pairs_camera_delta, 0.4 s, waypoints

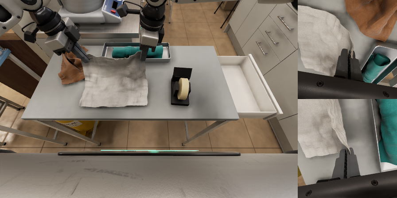R -21 -160 463, -21 46 86, 0 -88 47, 2. L -241 -155 472, 29 45 85, 0 -88 47, 2. Base. Head 0 62. Camera 1253, 0 -47 -88

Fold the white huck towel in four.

R: position x=+1 y=+2 z=+0 rotation rx=+0.5 ry=+0.0 rz=+0.0 grip=+3 | L: position x=+0 y=+0 z=-3 rotation rx=+0.5 ry=+0.4 rz=-0.2 grip=-2 | head pan=+0.1 tilt=-0.1
